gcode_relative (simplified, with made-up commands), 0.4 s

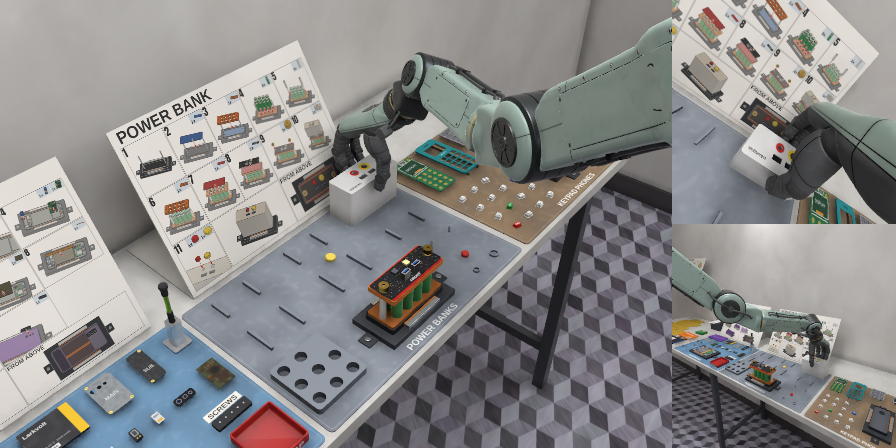R 782 -191 894, 0 0 -100, 99 16 0, 56, tips 20 16 149, 28 91 150, 5 92 150, -16 91 146. Base. Camera -53 497 1665, 62 -46 -64, -62 -79 -3

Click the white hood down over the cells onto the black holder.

G91 G1 X0.0 Y0.0 Z0.0 A0.0 B0.0 C0.0 S36.7
M100 (thumb) 2.7 41.0 -10.6
M100 (index) -1.2 -16.8 -4.9
M100 (middle) 0.0 -12.9 -3.1
M100 (ring) -0.1 -3.5 -0.8
